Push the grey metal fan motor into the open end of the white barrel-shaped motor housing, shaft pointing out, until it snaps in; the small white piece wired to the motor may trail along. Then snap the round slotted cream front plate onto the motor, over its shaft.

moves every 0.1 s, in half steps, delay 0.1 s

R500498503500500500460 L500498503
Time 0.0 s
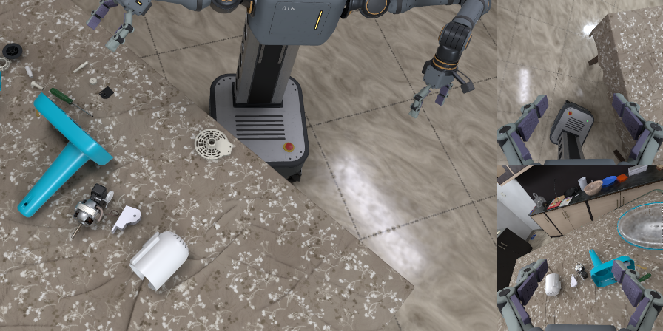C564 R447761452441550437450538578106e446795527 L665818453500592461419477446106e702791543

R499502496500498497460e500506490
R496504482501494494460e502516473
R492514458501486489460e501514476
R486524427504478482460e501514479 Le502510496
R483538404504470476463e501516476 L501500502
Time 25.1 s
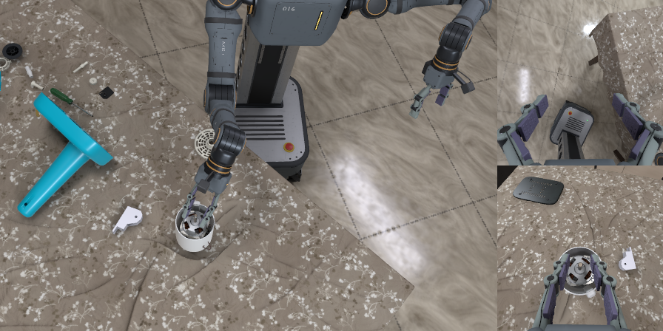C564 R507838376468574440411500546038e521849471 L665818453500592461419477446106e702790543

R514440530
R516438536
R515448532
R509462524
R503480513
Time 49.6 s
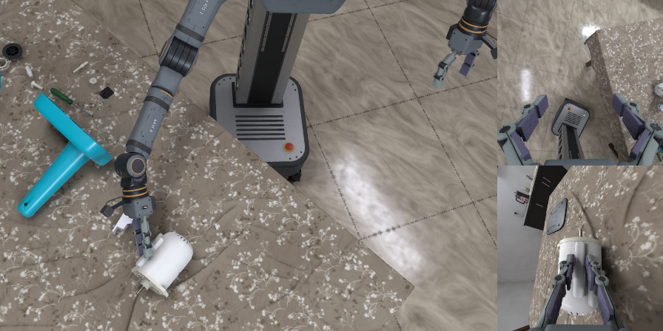C564 R475862358519553418446576536024e490811479 L665780453500592461419477446106e702753543

R501496502
hold
R501496504
R499492508
R495488517
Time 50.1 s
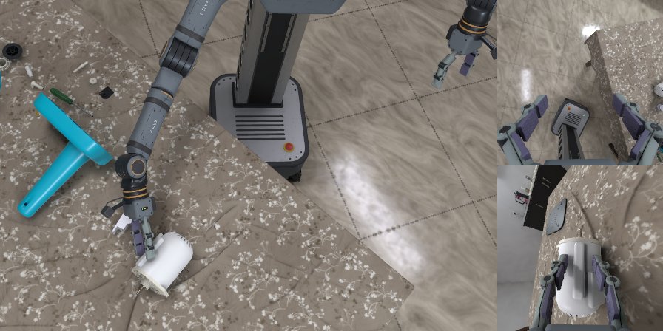C564 R475862358519553418446576537045e491811479 L665780453500592461419477446106e702754543

R492478532
R489464547
R486446557
R487430561
R491422556
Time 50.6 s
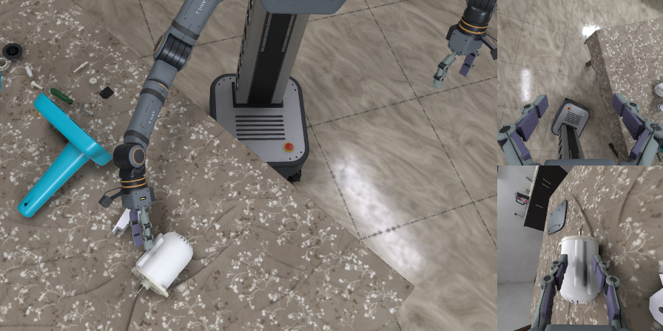C564 R473857364518554418446575537045e485817489 L665780453500592461419477446106e702754543

R492422547
R494436535
R496454524
R498476514
R498488507
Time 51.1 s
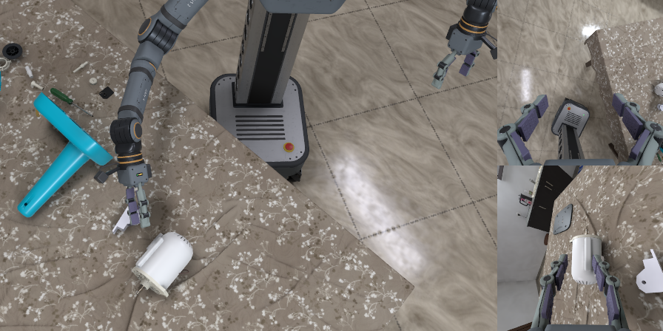C564 R471843374518554418445575537045e474817501 L665780453500592461419477446106e702754543

hold
hold
hold
hold
hold
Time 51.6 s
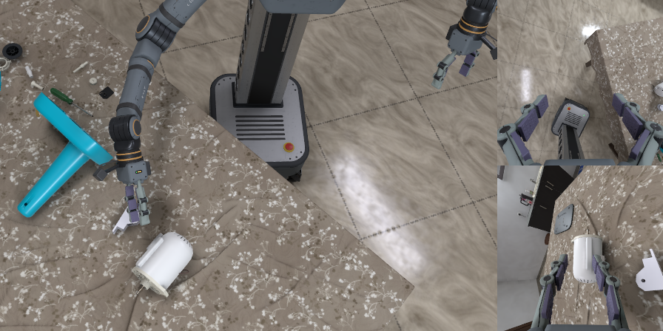C564 R471842374519553418446576537045e473817502 L665780453500592461419477446106e702754543

hold
hold
hold
hold
hold
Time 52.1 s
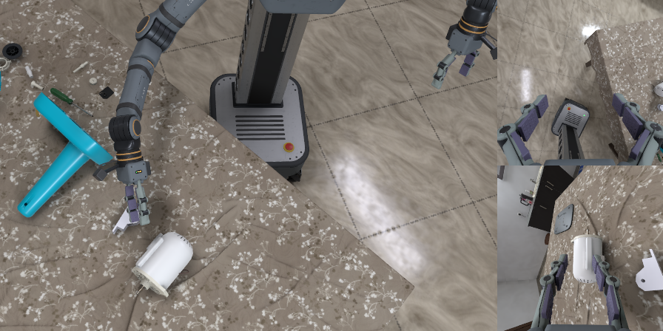C564 R471842374519553418446576537045e473817502 L665780453500592461419477446106e702754543

done
